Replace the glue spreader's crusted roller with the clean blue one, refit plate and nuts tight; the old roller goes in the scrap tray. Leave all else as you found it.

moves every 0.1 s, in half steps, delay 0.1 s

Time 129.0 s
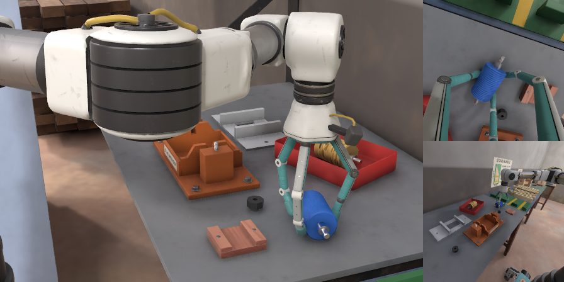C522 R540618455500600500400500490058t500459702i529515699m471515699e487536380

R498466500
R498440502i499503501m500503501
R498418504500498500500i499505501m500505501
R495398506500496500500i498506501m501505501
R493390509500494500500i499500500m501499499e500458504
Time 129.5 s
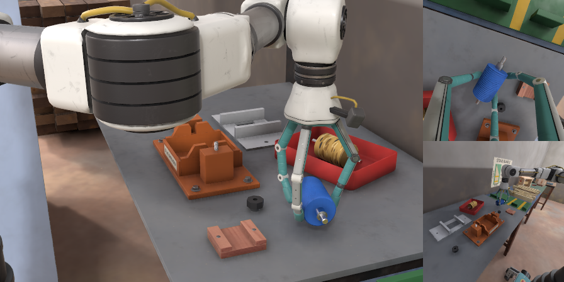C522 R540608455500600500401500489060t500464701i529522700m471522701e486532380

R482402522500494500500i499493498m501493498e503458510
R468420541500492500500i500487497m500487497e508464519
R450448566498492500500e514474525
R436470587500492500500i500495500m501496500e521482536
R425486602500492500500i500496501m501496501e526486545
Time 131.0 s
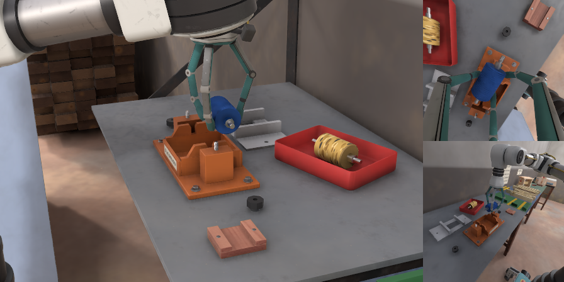C522 R500593509500600500404500473058t500460702i529516700m471516701e501519417

R445522571500492500500
R464538547500492500500
R478550526502492500500
R489548511
R496540504
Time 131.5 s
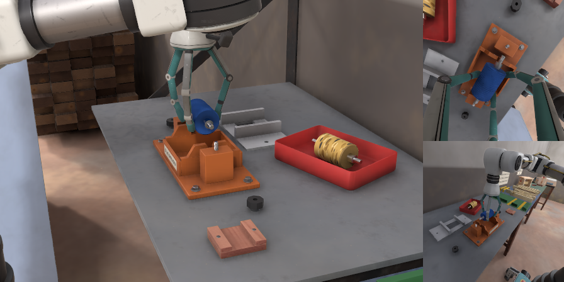C522 R493601518500600500405500468058t500460702i529516700m471516701e503523427

R498522502
hold
hold
hold
R496504502
R496510502
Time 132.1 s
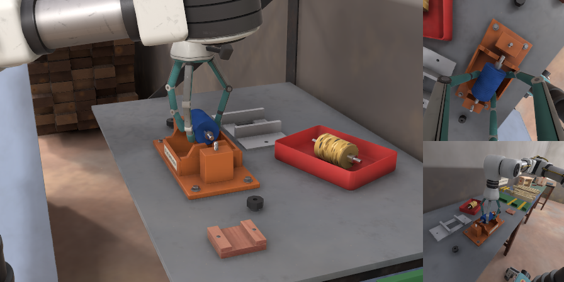C522 R493604518499600500405500467058t500460702i529516700m471516701e503525427

R496516502
R498518502
R498520502
R498520502e500506500
R498520502e500506500
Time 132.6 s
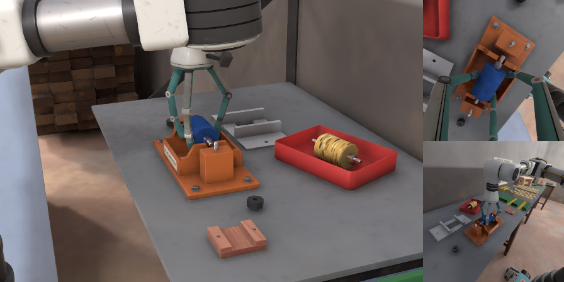C522 R493609518499600500405499467058t500460702i529516700m471516701e503528428

R498516502e500506500
R498510502
hold
hold
hold
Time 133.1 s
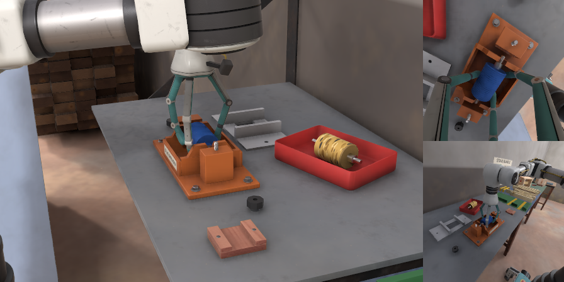C522 R493611518499600500405500467058t500460702i529516700m471516700e504529428

Rt500486500i500501499m500501499
Rt500482501i500502498m500502498
Rt500482500i499503497m499504497
Rt500486499i499502498
R498502502t500496499i499500500m499500500
Rt500501499i500499501m500498501
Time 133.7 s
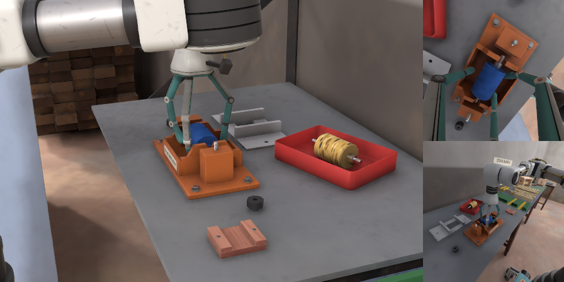C522 R493611518500600500405500467075t500438701i528519698m471519698e503528428

Rt500504500i500498502m501498502
R498498502t500503500
Rm501498501
Ri500498500
Ri500497500
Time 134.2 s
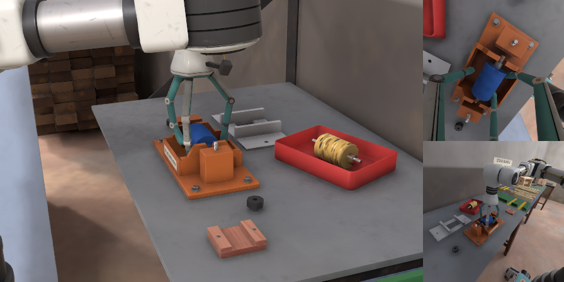C522 R493611519500600500405500467072t500441701i529518700m471518700e504529428

Rm501498500
Ri500497499m501498499
Ri499497499
R494496499
R488494497i499498499m501498499
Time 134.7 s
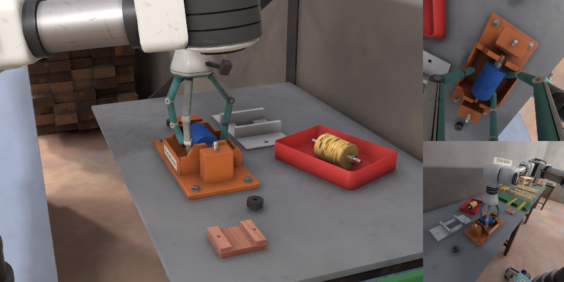C522 R492611519500600500405500468071t500441701i529516699m471517699e504529428

R486484495i499499500
R488470497i499501500m500501500
R492452499t500501500i500502501
R496438500t500502499
R506438505m499501501
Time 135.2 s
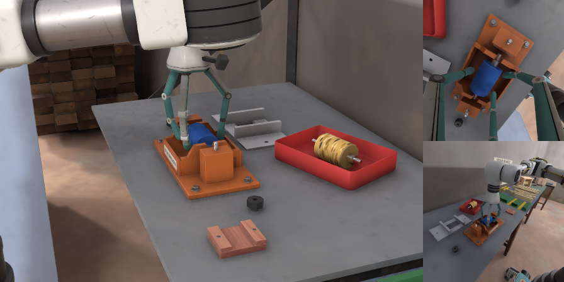C522 R491606518500600500405500468070t500442701i528516699m472516699e503525427

R521448508t500502499
R535466513
R547484518
R543500518
R529514513
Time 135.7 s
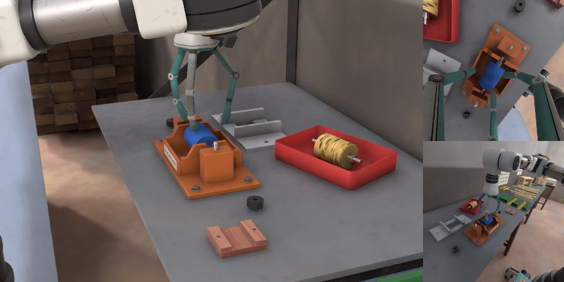C522 R497598520499600500405499467069t500444700i529517700m471517700e503523428

R513520507
R504522502e502510500
R498522502e502508502
R498522502
R496524502m501500500
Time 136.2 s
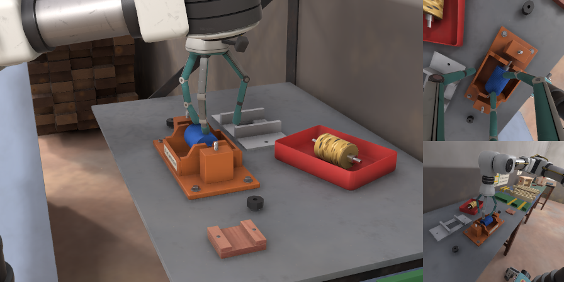C522 R500601521500600500405500468069t500444700i529516699m471516699e503524429

Ri500502502m501501501
hold
R498522500i497502503
Ri496502503
Ri498501502
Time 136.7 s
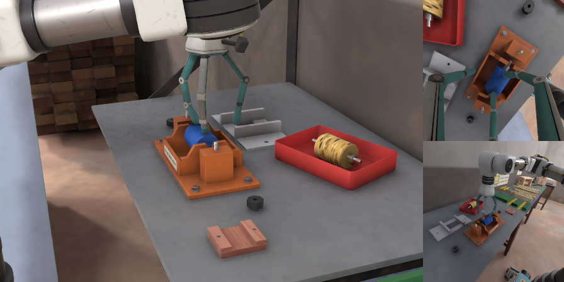C522 R500601521499600500405499467069t500444700i529516698m471516699e503524430

R496520500
R496508500
R496490502500502498500
R498472504500508498500
R499456510500518498500
R507450531500538498500
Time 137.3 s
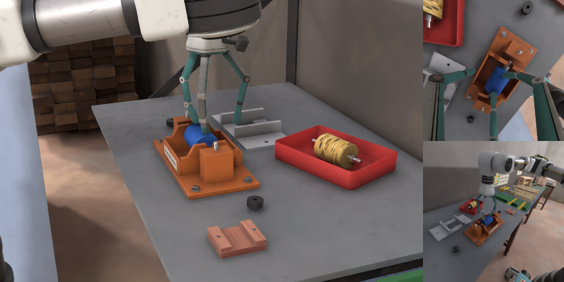C522 R500600521499600500405499470068t500444700i528517700m472517700e503523430

R515462556500556498500e496470546
R529478585500570500500
R537488608500576500500
R541496622500578500500
R545498630500578498500
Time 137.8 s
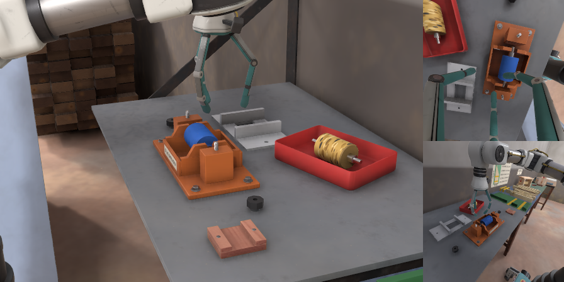C522 R505594535499600500401499511068t500444700i527517700m472517700e502519446

R544500632500576498500e474500632
R544498632500576498500
R543498628500576498500
R541500620502578498500
R537510606502578498500
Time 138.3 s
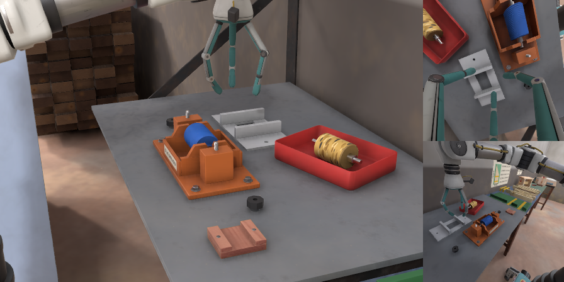C522 R514594561499600499421500561068t500444700i527517700m472517700e494520475

R530520587502576496500
R519540560500572498500e459528579
R511556535500562498500
R505558516500544498500
R502552504
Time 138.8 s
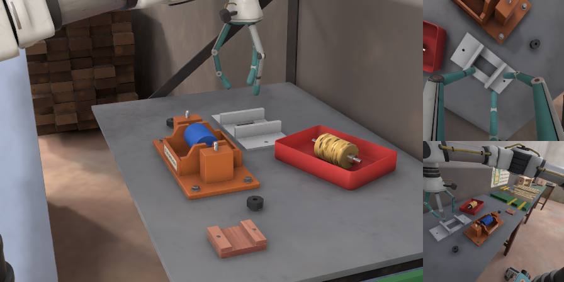C522 R520601576499600500460500592068t500444700i527517700m472517700e487525490

R498532500
hold
R498504498
hold
hold
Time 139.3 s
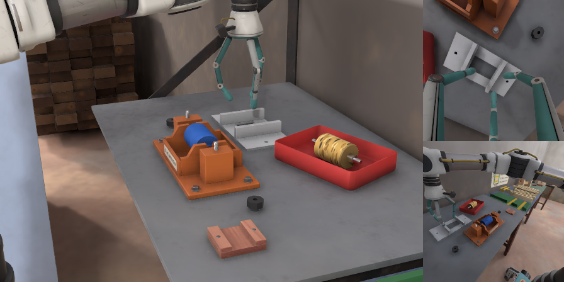C522 R520606576500600500466500594068t500444700i527517700m472517700e488528490

R498498500
Rt500485500i513506501m486507501
Rt500490501
Rt500491501i512506500m487507500
Rt500494501i510506499m490506499
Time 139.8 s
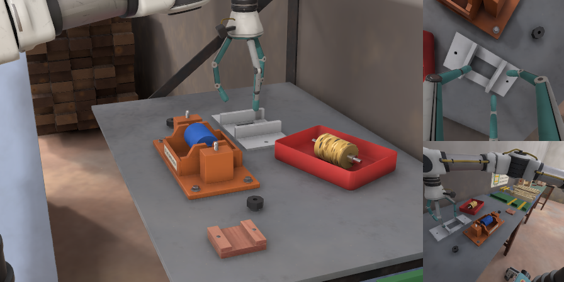C522 R520606576500600500466500594094t500433701i540523701m459524701e488528490

Rt500492501i509505499
Rt500492500
Rt500492499i503502499
Rt500492500
Rt500493500
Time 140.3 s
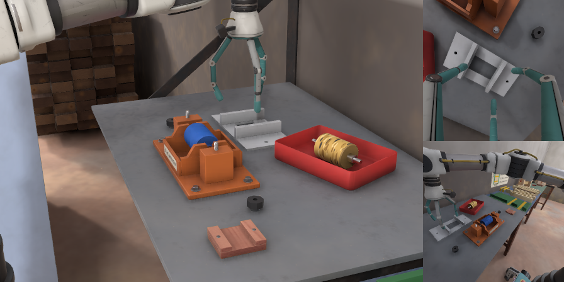C522 R520606576500600500466500594115t500420701i548528700m452528700e488528490

Rt500494500
Rt500493499
Rt500493499
Rt500493499
Rt500494499
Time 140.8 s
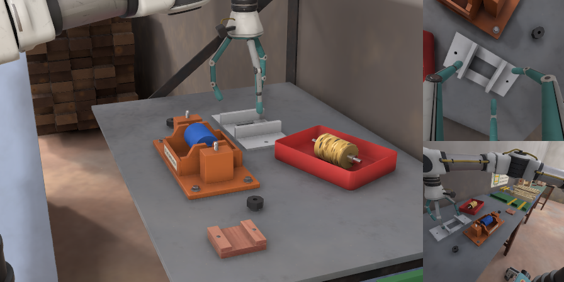C522 R520606576500600500466500594122t500409700i548528699m452528700e488528490

Rt500494499
Rt500495499
hold
R498498498
hold
hold
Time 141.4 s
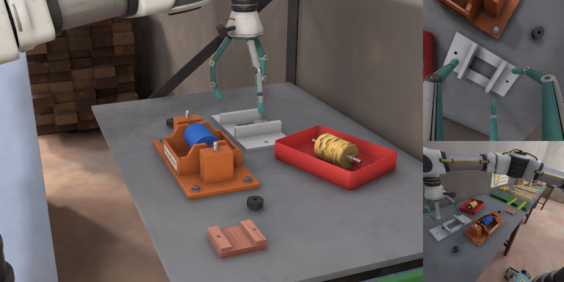C522 R520606576500600500466500594127t500402699i548528699m452528700e488528490

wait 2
R499510494
R499526490
R499544488
R499554492
R499550492
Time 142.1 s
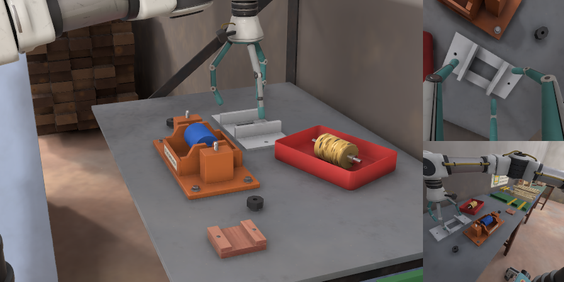C522 R520611575500600500466500594127t500402699i548528699m452528700e489531488

R501538490
R501522490
hold
hold
hold
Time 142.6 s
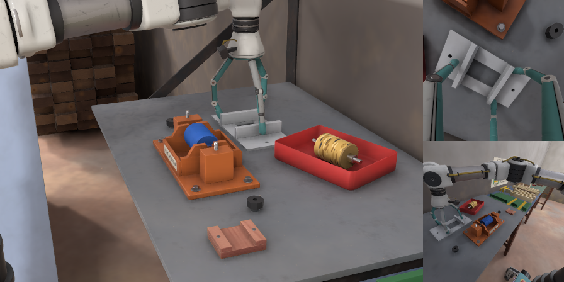C522 R521618573500600500466500594127t500402699i548528699m452528700e490534487

hold
Rt500504500
hold
Rt500505500
Rt500507500
Rt500508501
Rt500509501
Rt500510501
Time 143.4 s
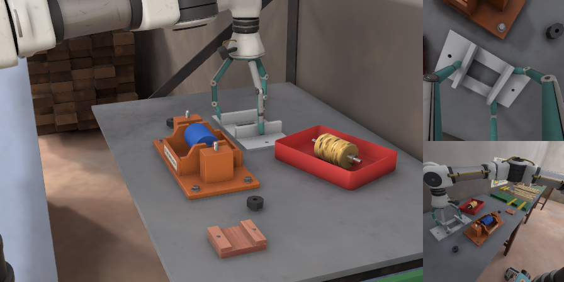C522 R521618573500600500466500594120t500412699i548529699m452528700e490534487

Rt500510501i500499500m499499499
Rt500511501i500497501m499497499
Rt500513501i500494501m499494499
Rt500515502i500491501m500491500
Rt500514502i500488500m500489500
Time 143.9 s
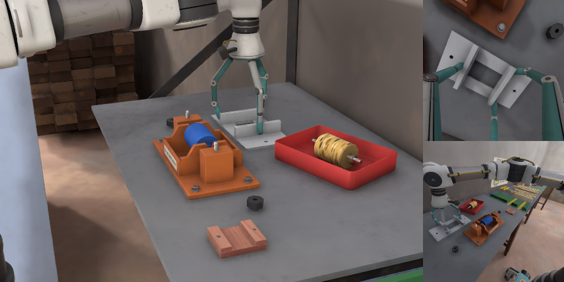C522 R521618573500600500466500594119t500418699i549531700m451531699e490534486

Ri499485499m501486500
hold
R498490500
R498474500e495484506
R498450500e494470503
R498420500
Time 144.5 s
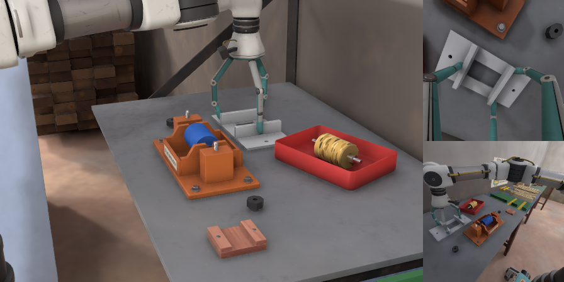C522 R521616573499600500466500594118t500416698i549528700m451528699e490532486

R496394498
R496380498
R491386487498502500500e493444489
R481404470e505446466
R467430447e522452436
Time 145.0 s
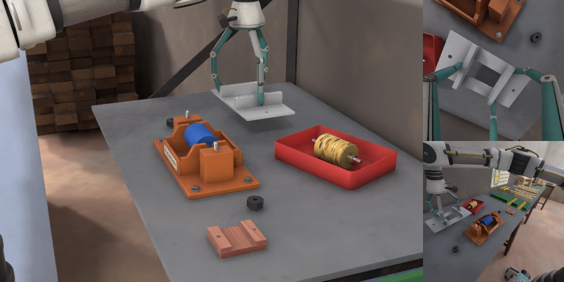C522 R520596573500600500467500594118t500416698i549528700m451528699e490520484

R453458419e535458403
R439478396e541464381
R430488381e538468367
R425494373e532474368
R423494373e524478368
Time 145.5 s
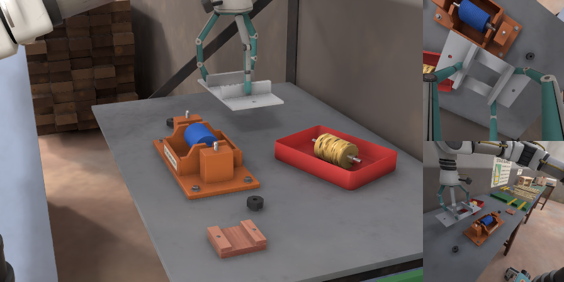C522 R510590555501600500467500594118t500416698i549528700m451528699e498512460

R427498377e515480379
R432496387e508482388
R440500404e504490408
R449510423498502502500e503498426
R465520447e503504448
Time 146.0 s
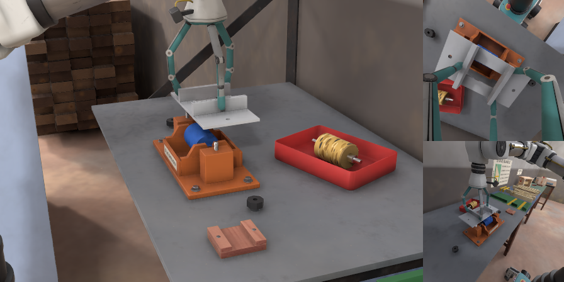C522 R497590531501600501467499594118t500416698i549528700m451528699e500509438

R481524470
R489520489
R496512500
hold
hold
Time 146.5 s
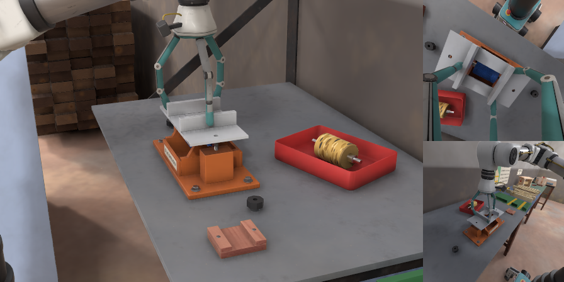C522 R494595526500600500468500595118t500416698i549528700m451528699e500510435

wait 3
R498496502
hold
hold
R498496504
R495498506498498498500
R495500506
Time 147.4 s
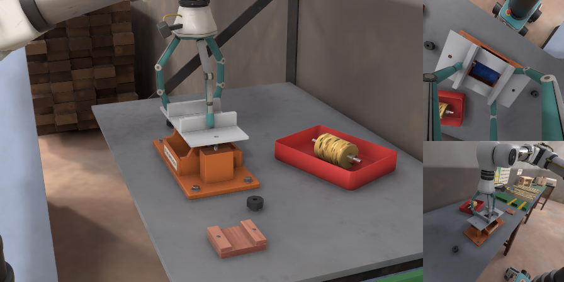C522 R494595526500600500468500595118t500416698i549528700m451528699e500510435

R496502504
R498502502
R498502502500500500500
R498504502
R498504502
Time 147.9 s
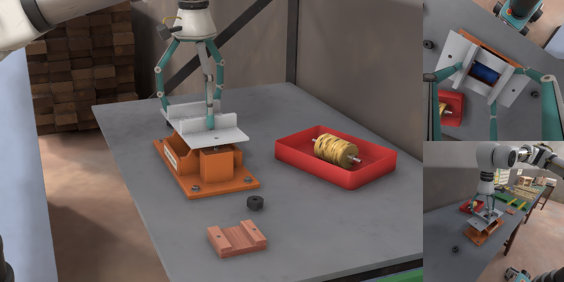C522 R494596526500600500467500594118t500416698i549528700m451528699e500511436

hold
hold
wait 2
R498500500
R498506500
R496510502
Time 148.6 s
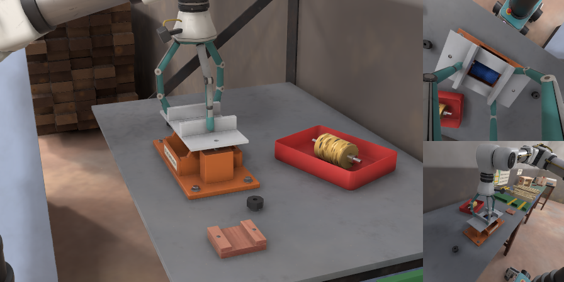C522 R494597526500600500467500594118t500416698i549528700m451528699e501512436

R498510502
R496508502
R498506502
hold
hold
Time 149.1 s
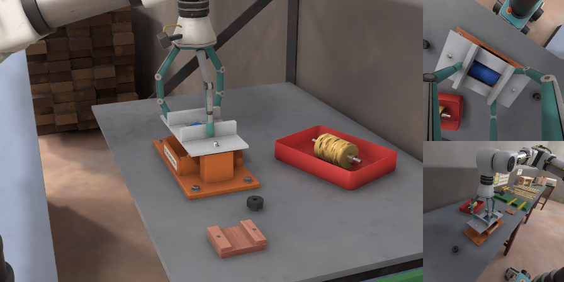C522 R494600526500600500467500594118t500416698i549528700m451528699e501513436

hold
Rt500498502i499500500m501500500
Rt500502503
Rt500505504
Rt500504503i499498499
Rt500500502m500498500
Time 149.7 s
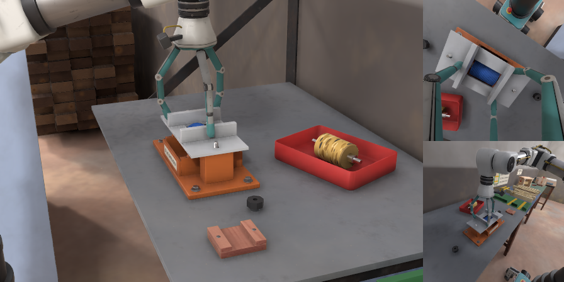C522 R494600526500600500467500594120t500414701i548530700m452529699e501513436

Rt500495500i499495499m500496500
Rt500487497i500494500m500495501
hold
Rt500488496i500501502m500501500
Rt500495498i500503502m500503499
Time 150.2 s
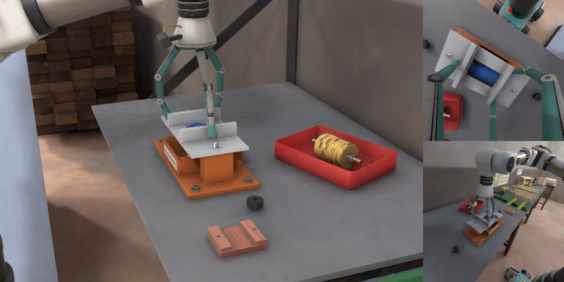C522 R494600527500600500467500594127t500401699i549526699m452526700e501513436

Rt500498499i500504502m500504498
R498502500t500501500i499501500m500502499
Rt500503501i500499499m500499500
Rt500503501
R496492504t500503501
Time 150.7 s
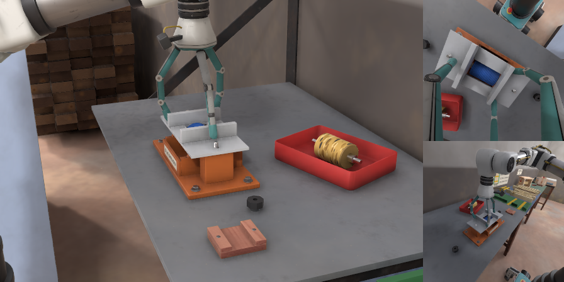C522 R494600526500600500467500594129t500399698i548529700m452529699e501514436

R495480508
R495464510
R495450508
R496452504
R496466504
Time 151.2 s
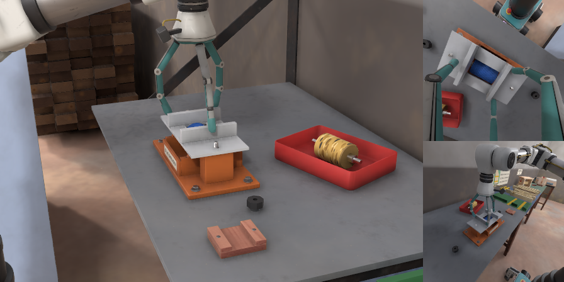C522 R493595527500600500467500594128t500401698i549529700m452528699e500511437

hold
R498494502
hold
hold
R492498521500476500500t500508501i496497499m505497500e500502518
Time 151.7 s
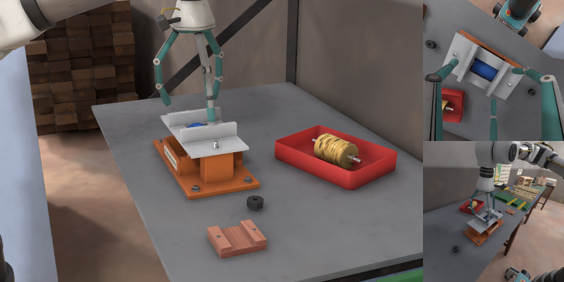C522 R493592527500600500467500594128t500401698i549529700m452528699e500510437

R484498545500450500500t500514501i491494499m510494500e503510538
R473498576500430500500t500514501i490494500m511493501e502516572
R465500597500422500500t500512500i489494500m510494500e498518590
R460498615500420500500t500512500i490494500m510494500e490516612
R457498623500420500500t500511500i490494500m511494500
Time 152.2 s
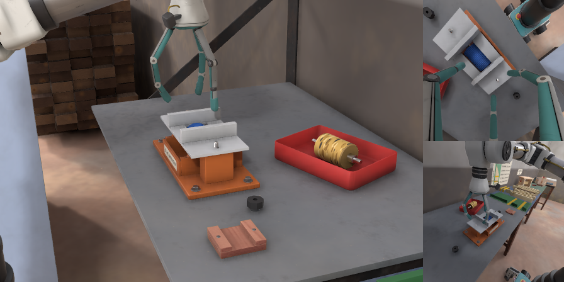C522 R489592541500600500430500572092t500422700i535520699m466520699e499512451

R452498628500420498500t500511500i490494500m510494500
R455502626502420500500t500511500i496498500m504497500
R459510617502420500500t500511500i496498500m504498500
R463522601502420500500t500511500i497498500m502499500e469534596
R471544576502420498500t500512500e477542572
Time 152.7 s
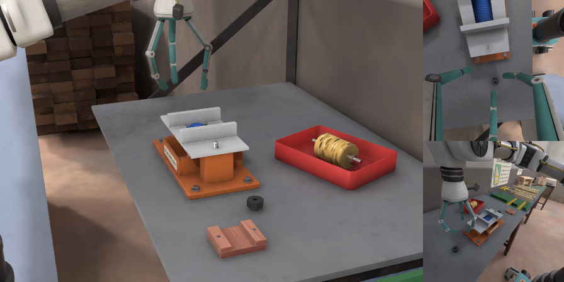C522 R480594566499600500403499523066t500440700i526515699m476514700e494518475

R481562553502422498500t500512500e486546549
R488574527502434498500t500512500e498552526
R495574514502450500500t500512500e501546516
R496564504500468500500t500512500e504542504
R498550500t500512500e502530504
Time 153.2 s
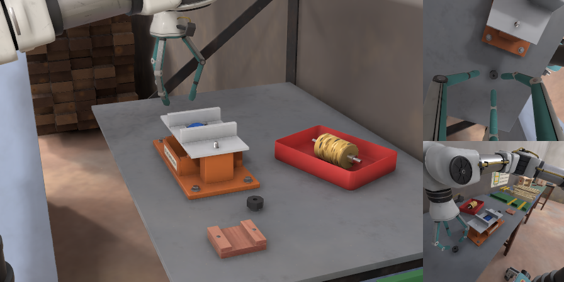C522 R478607573499600500402499480051t500459700i524514699m476514700e492526482

R498530500t500512500
Rt500503499i494497499m505497499
Rt500512496i482490494m518489494
Rt500502500i499500500m501499500
Rt500512498i492495497m509495497
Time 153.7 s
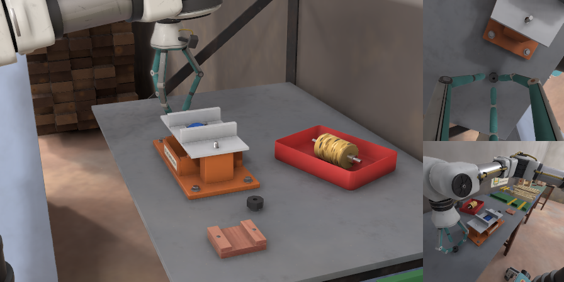C522 R478611573500600500403499477023t500475697i512507696m488507696e492529482

Rt500498502i511507503m489507503
R498504500t500498501
R498514500i509505503
R498526500
R498534500
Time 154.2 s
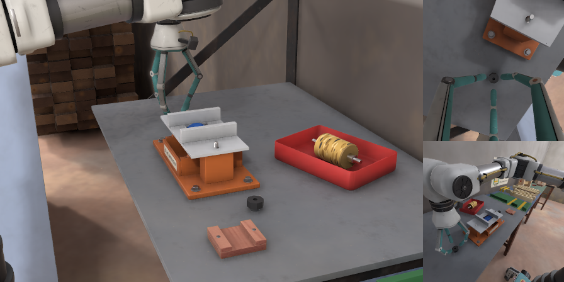C522 R478613573500600500403500477041t500473699i523513699m477513699e492530482

R498536500
R498532498
R498522500
hold
hold
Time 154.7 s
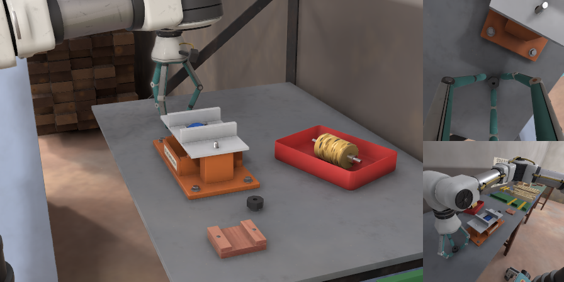C522 R478619572500600500403500478041t500473699i523513700m477514699e492533483

R498500500
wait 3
Rt500502500i497499500m501499500
Rt500505500i496497500m503498500
Ri496497500
Rt500505500i496497500m503498500
